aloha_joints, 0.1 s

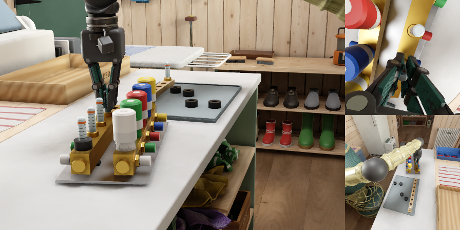R joints 115 7 69 80 -61 -78 -28, 768 171 89, 0 0 -100, 100 6 0, 7. Torso joints 502. Camera 471 1144 350, 15 -95 -28, -99 -15 -2
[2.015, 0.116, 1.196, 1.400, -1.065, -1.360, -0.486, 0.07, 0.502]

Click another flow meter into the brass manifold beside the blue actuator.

[1.999, 0.115, 1.186, 1.403, -1.069, -1.344, -0.486, 0.00, 0.501]
